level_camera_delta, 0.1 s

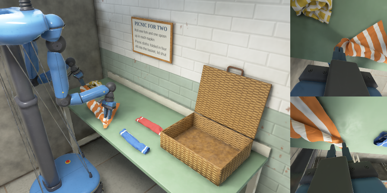R -298 887 1375, -18 96 -20, 86 5 -51, 24. L -543 779 1719, 23 95 21, 67 0 -74, 2. Base. Camera 1772, -1 47 88, 100 3 0

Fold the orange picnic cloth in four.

R506500528504485500500 L500500500500500500502 B500500500
